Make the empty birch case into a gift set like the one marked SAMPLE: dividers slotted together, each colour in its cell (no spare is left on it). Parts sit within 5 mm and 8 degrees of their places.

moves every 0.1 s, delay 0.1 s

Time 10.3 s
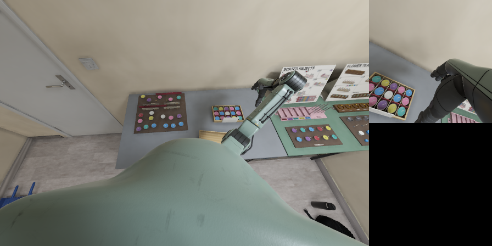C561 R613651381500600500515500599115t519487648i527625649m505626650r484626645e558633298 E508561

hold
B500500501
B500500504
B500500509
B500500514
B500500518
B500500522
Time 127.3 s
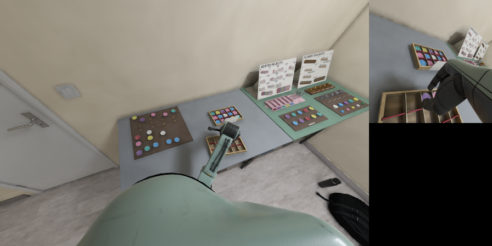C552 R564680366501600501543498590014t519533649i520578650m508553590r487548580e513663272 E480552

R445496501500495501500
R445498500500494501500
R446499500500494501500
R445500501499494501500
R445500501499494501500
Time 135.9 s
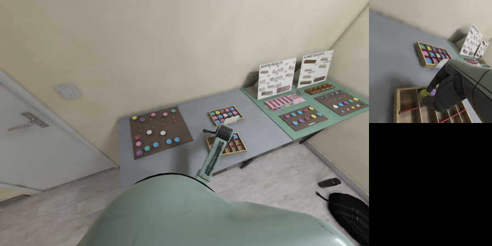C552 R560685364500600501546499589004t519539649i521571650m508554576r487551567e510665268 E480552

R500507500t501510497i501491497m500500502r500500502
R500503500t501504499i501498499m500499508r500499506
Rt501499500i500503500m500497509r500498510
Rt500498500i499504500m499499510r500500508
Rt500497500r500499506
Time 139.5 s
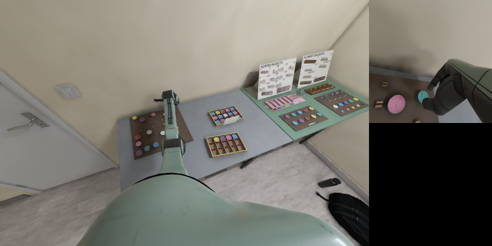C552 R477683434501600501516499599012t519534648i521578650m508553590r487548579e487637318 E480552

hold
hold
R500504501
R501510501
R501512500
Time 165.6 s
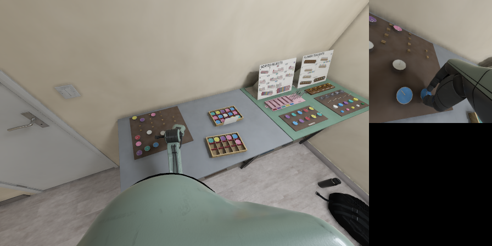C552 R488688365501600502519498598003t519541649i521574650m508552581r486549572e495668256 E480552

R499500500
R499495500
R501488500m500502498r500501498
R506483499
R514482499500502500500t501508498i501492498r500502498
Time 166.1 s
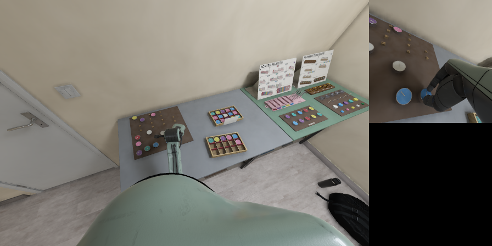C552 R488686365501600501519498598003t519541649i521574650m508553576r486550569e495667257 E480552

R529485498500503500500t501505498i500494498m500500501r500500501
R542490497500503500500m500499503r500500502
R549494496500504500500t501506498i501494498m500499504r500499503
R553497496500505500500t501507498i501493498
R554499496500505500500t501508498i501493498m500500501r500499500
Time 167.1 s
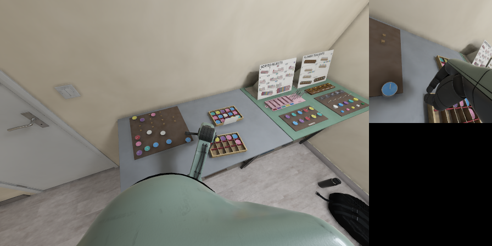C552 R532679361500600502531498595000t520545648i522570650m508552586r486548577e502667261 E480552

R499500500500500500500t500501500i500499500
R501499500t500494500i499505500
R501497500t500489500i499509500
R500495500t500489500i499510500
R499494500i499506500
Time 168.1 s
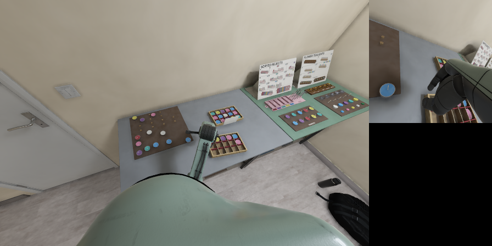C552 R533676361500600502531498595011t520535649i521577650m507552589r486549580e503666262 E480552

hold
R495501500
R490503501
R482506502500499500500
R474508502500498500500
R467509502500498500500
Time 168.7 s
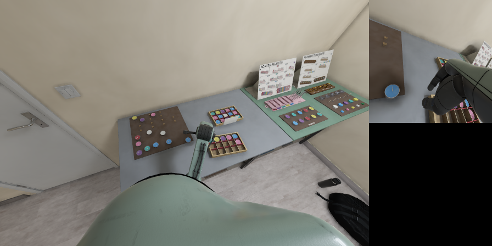C552 R528677362500600502531498595011t520535649i521577650m507552589r486549580e502667261 E480552

R464510503500498500500
R468510503500498500500
R474508502500498500500
R482505501
R489503501
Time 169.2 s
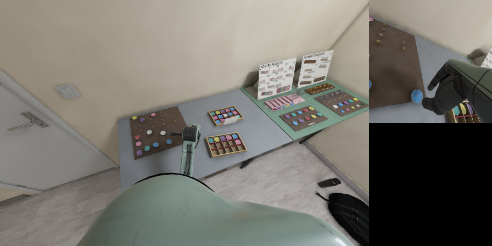C552 R511682363501600501527498596011t520535649i521577650m507552589r486549580e498667257 E480552

R495502501
hold
hold
hold
R500506499500499500500
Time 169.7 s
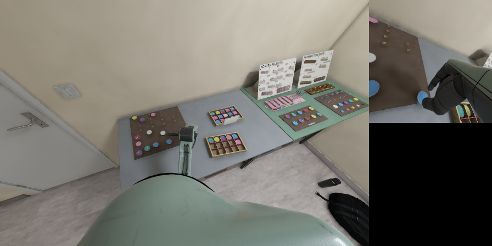C552 R508683363500600502527498596011t520535649i521577650m507552589r486549580e498667257 E480552

R500512499
R500513500
R500509501
R500505500
hold
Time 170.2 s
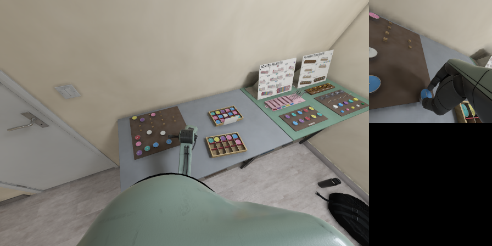C552 R508688363500600501526498597011t520535649i521577650m507552589r486549580e497668255 E480552

hold
Rt500502500i500499500
Rt500505500i500496500
Rt500505500
Rt500505500i501495500
Rt500504500i500499500
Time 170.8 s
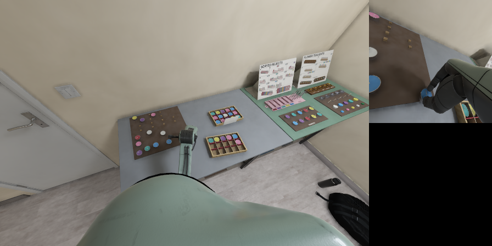C552 R508688363500600502526498597005t520539649i521574650m507552589r486549580e497668254 E480552

Rt500504500
Rt500502499i500497499r500500499
Rt500505498i501492498m500500498r500500497
Rt501509497i502489497m501500496r500500496
Ri502489497
Rm500500496r500500497
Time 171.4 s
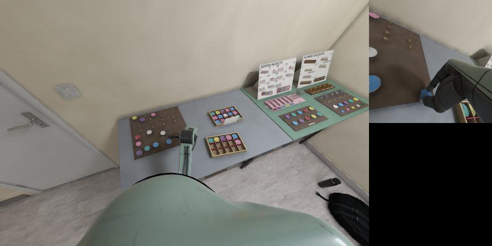C552 R508688363500600502526498597004t519540649i521573650m508553586r486549577e497668254 E480552

Rm500500496r500500497
Rm500500496r500500497
Rm500500496r500501497
Rm500500496r500501497
hold
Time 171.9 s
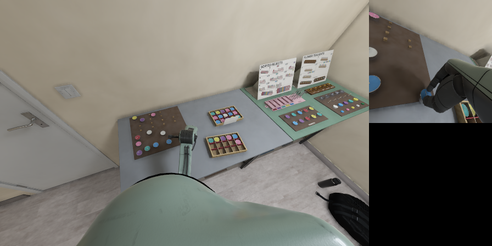C552 R508688363500600502526498597004t519539649i522573650m508553581r486549572e497668254 E480552

Rm500500497r500501497
R500500500
R500496500m500501498r500501497
R501490500
R504484500
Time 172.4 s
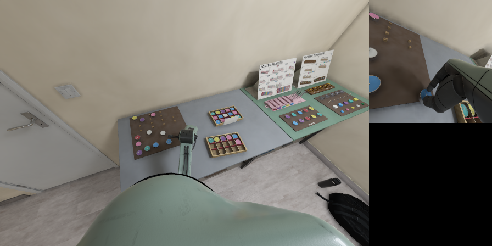C552 R508687363500600502526498597004t519539649i522573650m508553577r486551568e497668254 E480552

R510481500500501500500
R522484499500502500500
R535489497500503500500
R544493496500504500500
R549495496500504500500
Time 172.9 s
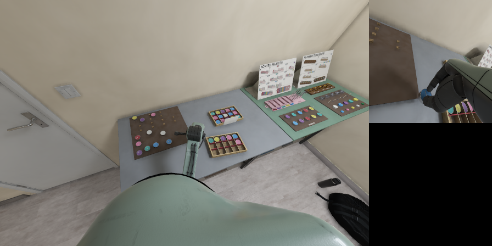C552 R520679362500600502530498596005t519539649i522573650m508554576r486551568e499667259 E480552

R551497496500504500500
R551499496500504499500
R551500497500504499500
R551500496500504499500
R551500496500504499500
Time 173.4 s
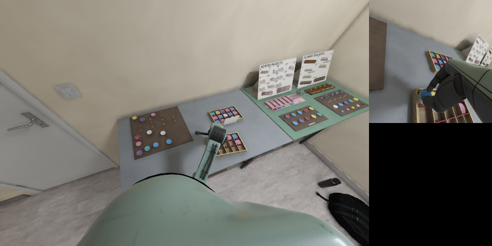C552 R548678360500600502536498593005t519539649i522573650m508554576r486551568e506666263 E480552

R551500496499504499500
R550500496500504499500
R547501496500504499500
R540501497500504499500
R531501498500503499500
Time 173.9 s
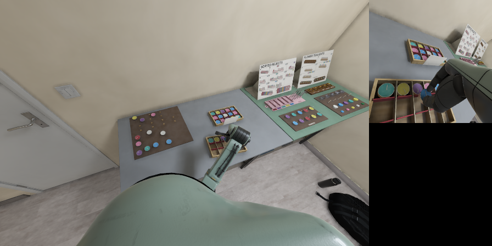C552 R577679358500600501544499590005t519539649i522573650m508554576r486551568e519662270 E480552

R521502498500502499500
R513503499
R506502499
R501500500
hold
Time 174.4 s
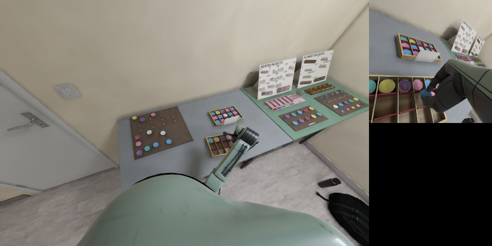C552 R584680357501600501545498589005t519539649i522573650m508554576r486551568e522661271 E480552

hold
R500504500500501500500
R500509500
R500513500
R500514500
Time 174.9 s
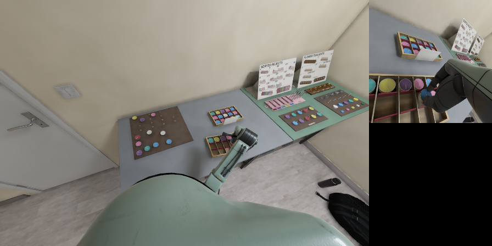C552 R584682357501600501546498589005t519539649i522573650m508554576r486551568e521662271 E480552

R500513500
R500510500r500501500
R500506500t501507498i501493498m500500502r500500502
R500503500t501502499i500498499m500496505r500499506
Rt500498500i499502500m500499511r501496509
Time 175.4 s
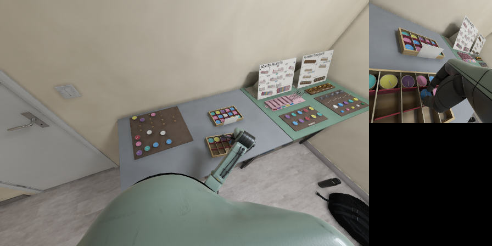C552 R585688357501600502546498589005t519539649i522572650m508554577r486551569e520662269 E480552

Ri499503500m500500510r500497509
Rt500498500i499503500m500501507r500499507
Rt500497500i499504500
Rm500500502
R499501500i499505501
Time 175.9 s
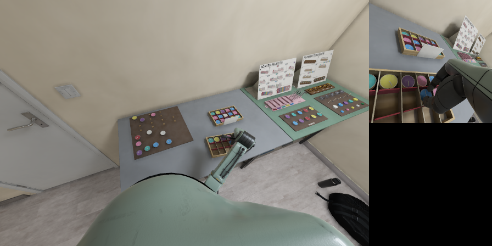C552 R585688357501600502546498589005t520539648i521573649m508552589r486548580e520662269 E480552

R499498500
R499494500i499504501
R497487501500499500500t499498501i499502501
R491482502t500498500i500502500
R478483504500498500500i500501500
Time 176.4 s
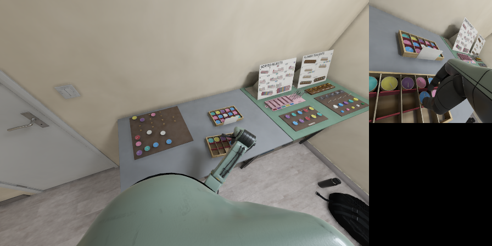C552 R583684357501600502545498589010t519536649i520577651m508552590r486548580e520662270 E480552

R464487505500496500500
R454492507500495501500t500499500
R450494508500496501500
R448497508500496500500
R448499509500495500500
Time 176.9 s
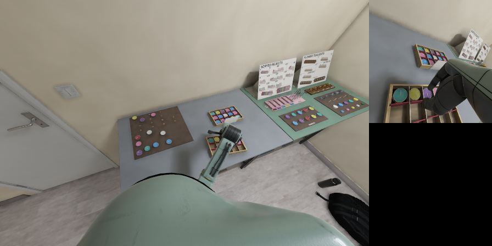C552 R561678361501600502539498592011t519535648i521578650m508552590r486548580e513664268 E480552

R448500509500495501500
R448500508500495501500
R448500508500495501500
R448500509500495501500
R448500509500495501500
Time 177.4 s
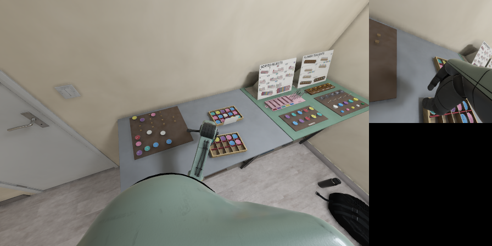C552 R532678366501600502531498595011t519535648i521578650m508552590r486548580e504666265 E480552

R449500508500495501500
R448500508500495501500
R448500509500496501500
R448499509500496501500
R449499509500495501500
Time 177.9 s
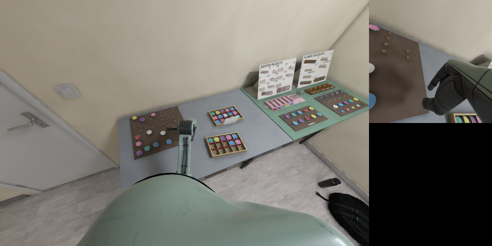C552 R503678371501600502522498597011t519535648i521578650m508552590r486548580e498666265 E480552

R448500508500495501500
R449501508500495501500
R450503508500495501500
R451504508500495501500
R458506507500496500500
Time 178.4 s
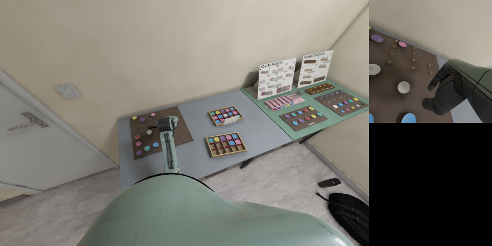C552 R474679375500600501513499599011t519535648i521578650m508552590r486548580e491665270 E480552

R468507505500497500500
R480509503500498501500
R490508502
R496505501501499501500
hold
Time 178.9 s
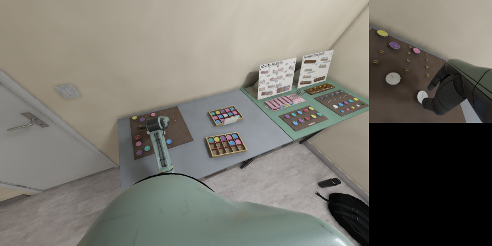C552 R461683378500600502509498600011t519535648i521578650m508552590r486548580e487664273 E480552

hold
hold
R501506500
R502512501
R501513501
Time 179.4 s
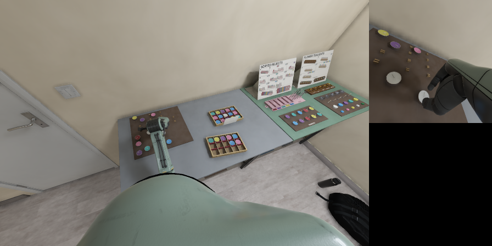C552 R461685378500600502509498600011t519535648i521578650m508552590r486548580e487664272 E480552

R500509500
R500505500
hold
hold
Rt500501500i500497500
Rt500504500i501494500
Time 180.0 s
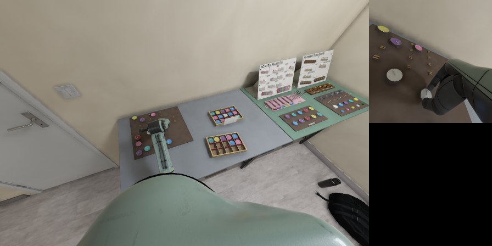C552 R462688378500600502509498600011t519535648i521578650m508552590r486548580e488664271 E480552

Ri501494500
Rt500504500i501494500
Rt500504500i501494500
Ri501494500
Rt500501499i500496498
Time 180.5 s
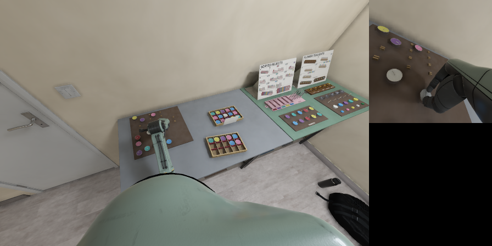C552 R462688378500600502509498600004t520538649i522571651m508552590r486548580e488664271 E480552

Rt501505498i501493497m500500497r500500498
Rt501510497i501490496m500499496r500500496
hold
Rm500500496r500500496
Rm500500496r500500497
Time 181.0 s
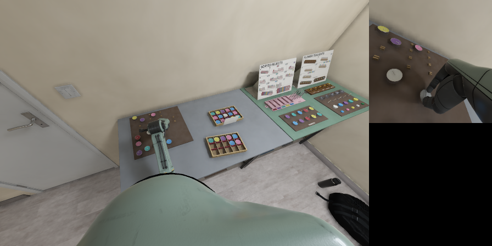C552 R462688378500600502509498600004t519538649i521570650m508552586r486548576e488664271 E480552

Rm500500496r500500497
Rm500500496r500501497
hold
Rm500500496r500501497
hold
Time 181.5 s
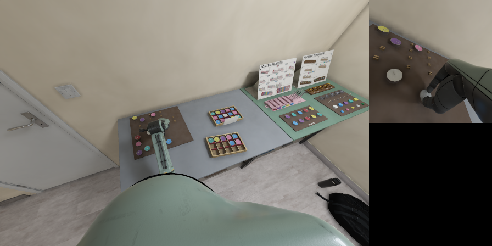C552 R462688378500600502509498600004t519538649i521570650m508552580r486549571e488664271 E480552

Rm500501497r500501497
R500495500
R501489500500501500500
R505484499m500501498r500502498
R511481497500501500500
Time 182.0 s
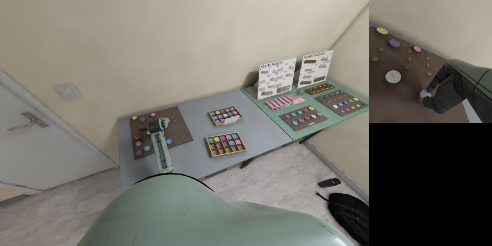C552 R462685378500600502510498600005t519538649i521570650m508553577r486550568e488664271 E480552

R524484495500503500500
R536490493500504500500
R545494491499504500500
R549496490499505500500
R551498489500505499500
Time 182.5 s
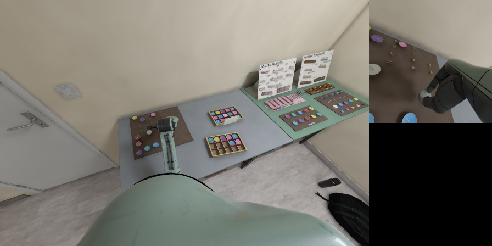C552 R480678374499600502516498599005t519538649i521570650m508554575r486552567e492665270 E480552

R551500489500505499500
R551500490500505499500
R551500490500505499500
R551500489500505500500
R551500489499506500500
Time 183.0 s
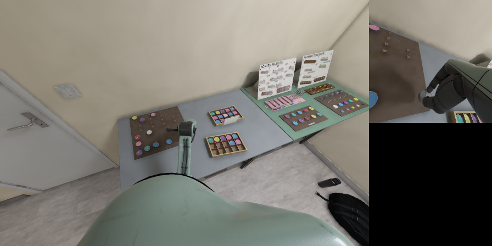C552 R508678368500600502525498597005t519538649i521570650m508554575r486552567e498666264 E480552

R551500489499506499500
R550500490500505499500
R550500490500505499500
R551499490500505499500
R551500489500505499500
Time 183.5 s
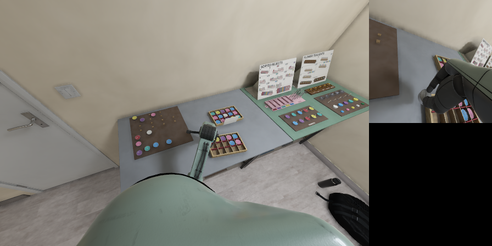C552 R537678362500600502534498594005t519538649i521570650m508554575r486552567e503666263 E480552

R551500489500505499500
R550500490500505499500
R547501490499505499500
R540502492499505499500
R532502493500504499500
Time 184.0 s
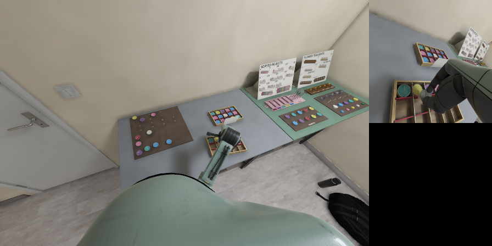C552 R564679356500600501543499590005t519538649i521570650m508554575r486552567e511665265 E480552

R522502495
R513502497500501499500
R506502499
R501501500
hold
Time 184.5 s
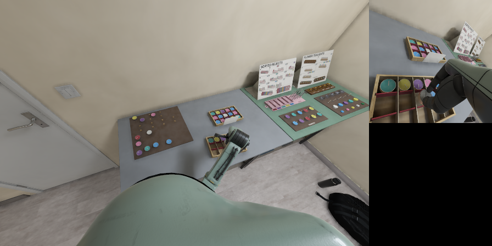C552 R573680354501600502545498589005t519538649i521570650m508554575r486552567e515664266 E480552

hold
R500504501
R500509503
R500513502
R500514501
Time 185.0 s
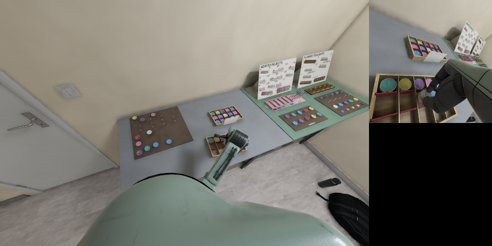C552 R573682355501600501545498589005t519538649i521570650m508554575r486552567e514664266 E480552

R500512500
R500509500m500500501
R500506500t501508498i501493497m500500502r500498503
R500503500t500503499i500500499m500499508r500498506
Rt500499500i500504500m499500508r500497510
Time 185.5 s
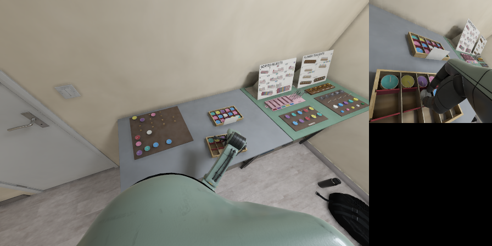C552 R573688355501600501545498589005t520538649i521571650m509554577r486551568e513665264 E480552

Ri500505500m499499506r500500508
Ri499505500m500500503r500499506
Rm500500503r500499504
Ri499505501
Rt499498501i499505501m500500503
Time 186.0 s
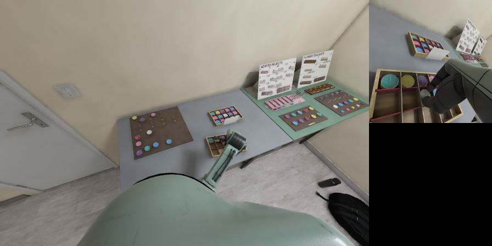C552 R573688355501600501545498589005t520538648i521573649m508553586r487549579e513665264 E480552

Rt499497501i499506502
Rm500500502
R500498500m500500502
R499494500t498496501i499506501
R497487501i499505501
R492482501500499500500t499498500i499503500
R479483501500498500500t501498499i500500499
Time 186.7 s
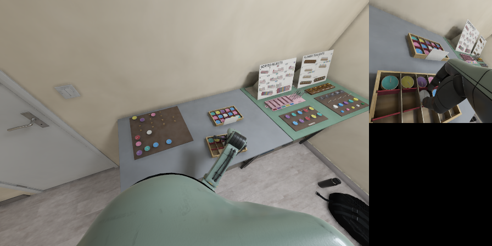C552 R572685355501600502546498589011t519536649i520579651m508553589r487548580e513665265 E480552

R466487502500497500500t501499499i500499499
R455491502500496500500
R450494502500495501500
R448497503500495501500
R448499503499495501500
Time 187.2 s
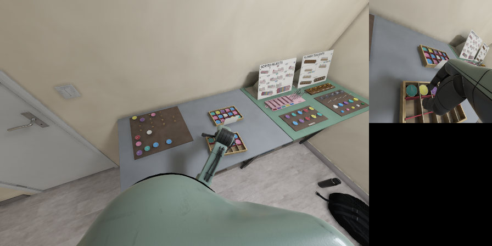C552 R553678356501600502540498592012t519534648i520578650m508553589r487548580e507666262 E480552

R448500502500495501500
R449500502500495501500
R448500502500495501500
R448500503500495501500
R448500503500495501500
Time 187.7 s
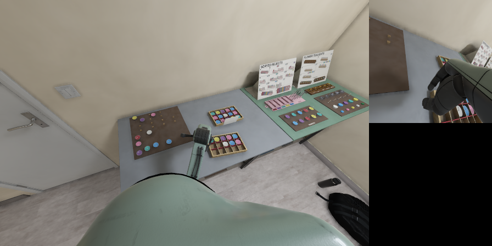C552 R524678358501600502531498595012t519534648i520578650m508553589r487548580e500667256 E480552

R448500503500495501500
R448501502500495501500
R449501502500495501500
R450502503500495501500
R452504503500496501500
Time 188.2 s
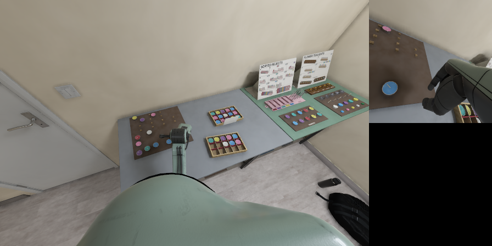C552 R495678359501600502523498597012t519534648i520578650m508553589r487548580e496668255 E480552

R459506502500496501500
R468508502500496501500
R480509501
R490508500500499501500
R497505500
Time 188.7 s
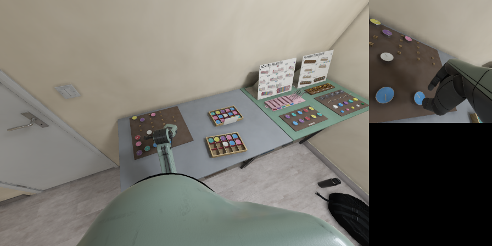C552 R475682360501600502516498599012t519534648i520578650m508553589r487548580e493667256 E480552

hold
R500500500
hold
R500501500
R500506499500499500500
R500512499
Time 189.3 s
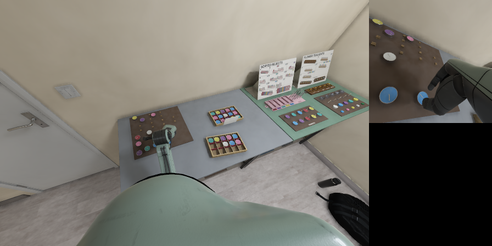C552 R474683360500600502516498599012t519534648i520578650m508553589r487548580e494668256 E480552

R500513499
R500510499
hold
R500501500
hold
